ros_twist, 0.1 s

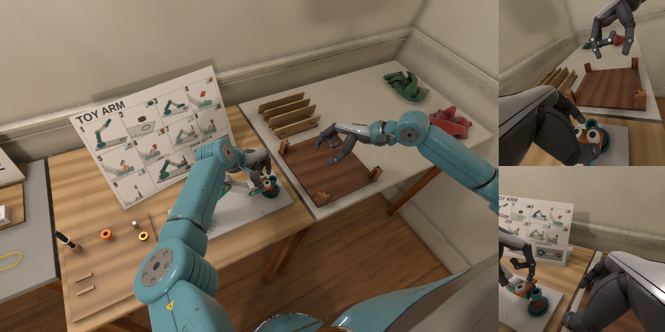R 489 -219 185, 0 57 -82, 100 -1 0, 29, tips 15 16 124, 15 77 125, 7 44 74. L 520 -48 123, -32 -27 -91, -61 79 -2, 24, tips 15 -20 124, 15 -74 125, 6 -43 74. Base. Camera 181 235 771, 49 -33 -81, -47 -88 7

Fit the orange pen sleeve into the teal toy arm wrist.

right_twist: {linear: {x: 0.000, y: 0.000, z: 0.000}, angular: {x: 0.00, y: 0.00, z: 0.00}}
right_gripper: {position: 0.029}
right_thumb: {thumb_x: 0.000, thumb_y: 0.000, thumb_z: 0.000}
right_index: {index_x: 0.000, index_y: 0.000, index_z: 0.000}
right_middle: {middle_x: 0.000, middle_y: 0.000, middle_z: 0.000}
left_twist: {linear: {x: -0.158, y: 0.066, z: 0.048}, angular: {x: 0.09, y: -0.01, z: 0.45}}
left_gripper: {position: 0.023}
left_thumb: {thumb_x: 0.000, thumb_y: 0.000, thumb_z: 0.000}
left_index: {index_x: 0.000, index_y: 0.000, index_z: 0.000}
left_middle: {middle_x: 0.000, middle_y: 0.000, middle_z: 0.000}
cmd_vel: {linear: {x: 0.000, y: 0.000}, angular: {z: 0.00}}
